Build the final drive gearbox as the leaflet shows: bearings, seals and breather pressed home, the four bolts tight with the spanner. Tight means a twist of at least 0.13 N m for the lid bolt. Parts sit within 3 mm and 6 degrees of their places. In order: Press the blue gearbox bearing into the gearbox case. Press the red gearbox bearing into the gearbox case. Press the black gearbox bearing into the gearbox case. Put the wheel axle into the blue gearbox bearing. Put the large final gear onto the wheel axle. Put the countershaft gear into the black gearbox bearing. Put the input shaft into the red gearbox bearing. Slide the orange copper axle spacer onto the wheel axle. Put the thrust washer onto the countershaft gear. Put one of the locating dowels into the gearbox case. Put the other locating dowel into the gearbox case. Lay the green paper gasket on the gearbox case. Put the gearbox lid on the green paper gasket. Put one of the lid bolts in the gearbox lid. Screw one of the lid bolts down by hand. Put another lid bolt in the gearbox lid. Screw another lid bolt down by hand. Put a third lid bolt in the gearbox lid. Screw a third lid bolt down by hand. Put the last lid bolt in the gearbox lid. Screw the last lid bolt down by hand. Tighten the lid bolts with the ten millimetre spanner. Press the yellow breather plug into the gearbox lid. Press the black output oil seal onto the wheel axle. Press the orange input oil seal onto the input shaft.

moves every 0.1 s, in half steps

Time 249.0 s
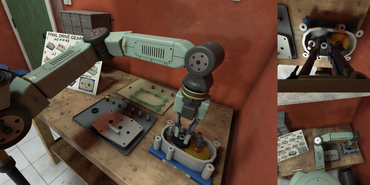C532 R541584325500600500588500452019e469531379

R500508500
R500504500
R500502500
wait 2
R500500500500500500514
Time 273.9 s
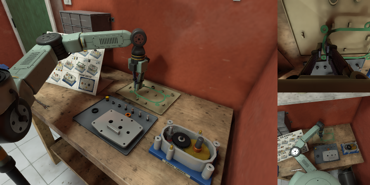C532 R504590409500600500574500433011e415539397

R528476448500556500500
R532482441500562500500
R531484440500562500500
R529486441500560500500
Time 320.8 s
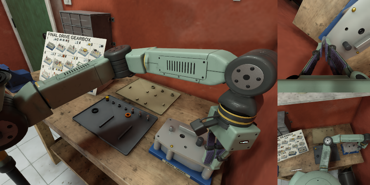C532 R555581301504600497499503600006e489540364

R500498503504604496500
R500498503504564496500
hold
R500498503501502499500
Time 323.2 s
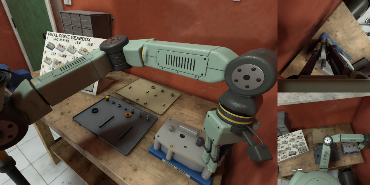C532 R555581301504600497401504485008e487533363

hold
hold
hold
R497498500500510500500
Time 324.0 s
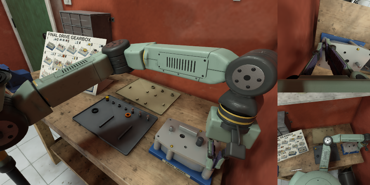C532 R555581301504600497413505549006e488536363

R497498500504612496500
R499498501506612497500
R499498501507614496500
R499498501504612496500
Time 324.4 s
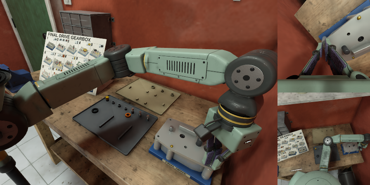C532 R555581301504600497479504598006e489540364

R500498503504610496500
R500498503504602496500
R500498503504566496500
hold
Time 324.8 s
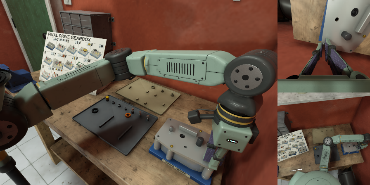C532 R554581301504600497537501593006e489543364

hold
hold
R501498501500500500515
R501498501500500500511
hold
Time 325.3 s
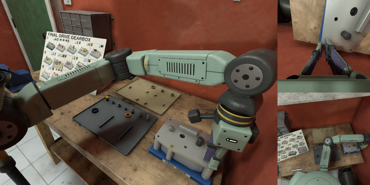C532 R555581301504600497538501593010e489543364

hold
hold
hold
R499500501500474500500
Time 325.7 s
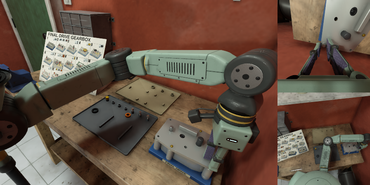C532 R555581301504600497535501594017e489543364

R499500501499430501500
R500500500496400504500
R501500499494394503500
R501500499494390503500
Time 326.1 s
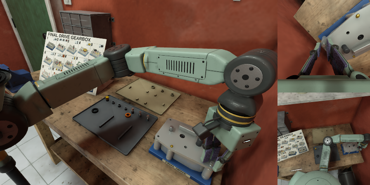C532 R555581301505600497463504593017e489540364

R500500500496392504500
R500498500496390504500
R500498500496388504500
R499500501496390504500
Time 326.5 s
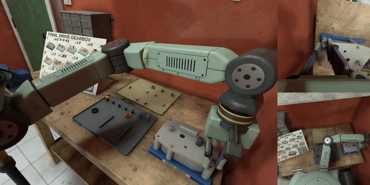C532 R554581301504600498406504535017e488536363

R500500500494390503500
R500500500496414501500
R500500500499458501500
R500500500499490501483
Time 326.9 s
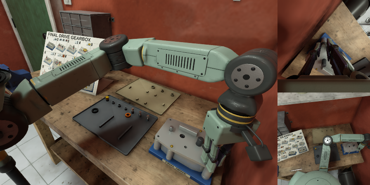C532 R554581301504600497401504486017e486533363

hold
hold
hold
hold
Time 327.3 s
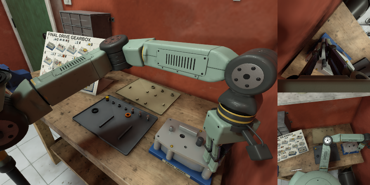C532 R555581301504600497401503486007e486533363

hold
hold
hold
R497500500501526499500
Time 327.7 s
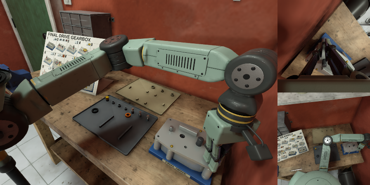C532 R555581301504600497401504489006e486533363

R497500500504570499500
R497500500506600497500
R497500500506610497500
R497500500506610497500
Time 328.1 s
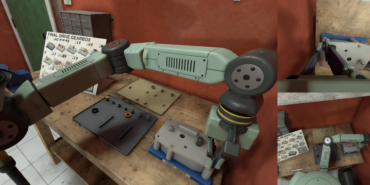C532 R555581301504600497419505558006e488536364

R499500501506614497500
R499500501504610496500
R499500501504610496500
R499498501504612496500
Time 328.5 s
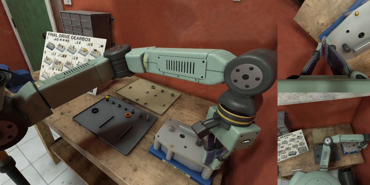C532 R555581301504600497489504599006e489540364

R500498503506610494500
R500498503504584496500
R500498503503542497500
hold
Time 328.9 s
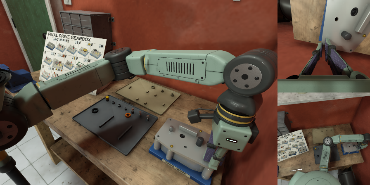C532 R554581301504600497538502593006e489542364

hold
R501498501501500499515
R501498501501500499511
hold
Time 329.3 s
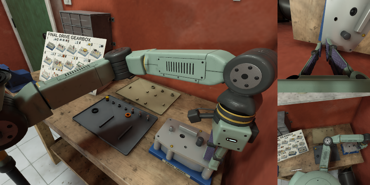C532 R555581301505600497538501593014e489542364

hold
R500502500500492500500
R500502500499454501500
R500500500496412504500
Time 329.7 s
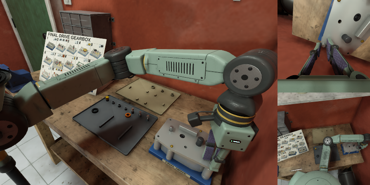C532 R555581301505600497514502599017e489542364

R500498500496394504500
R500500500496390504500
R500502500496392504500e497492500
R500500500494390506500
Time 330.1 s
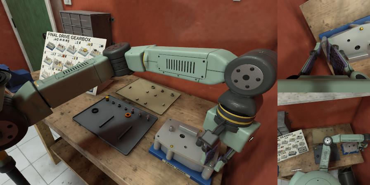C532 R554581301504600497436504577017e488539364

R500500500494390506500
R500500500496392504500
R500500500496392504500
R500500500496400504500
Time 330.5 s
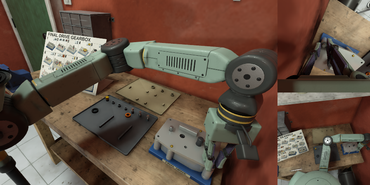C532 R555581301503600496400503505017e487535363

R499500501497434503500
R500500500500478500483
hold
hold
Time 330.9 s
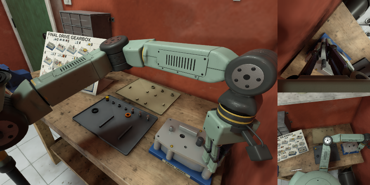C532 R555581301504600497401503486008e487534363

hold
hold
hold
R497500500500508500500
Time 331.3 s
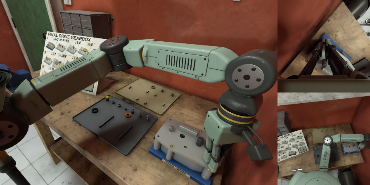C532 R555581301504600497401503487007e487534363

R497498500501548499500
R497498500503588497500
R497498500504606496500
R497498500504612496500
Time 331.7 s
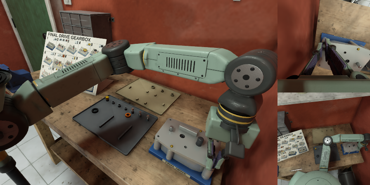C532 R555581301504600497413505549006e487537364

R497498500506610497500
R499498501506610497500
R499498501506612494500
R499498501506612494500
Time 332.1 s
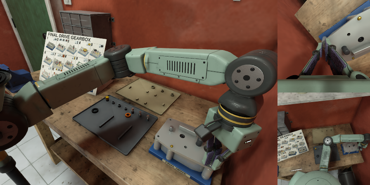C532 R555581301504600497479504598006e489540364

R499498501506612494500
R500498503504602496500
R500498503503566497500
hold
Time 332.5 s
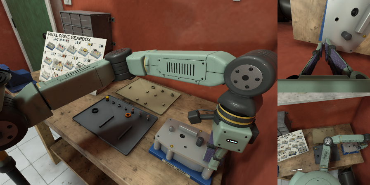C532 R554582301504600497538501593006e489543364

hold
hold
R501498501501500499514
R501498501501500499511
hold
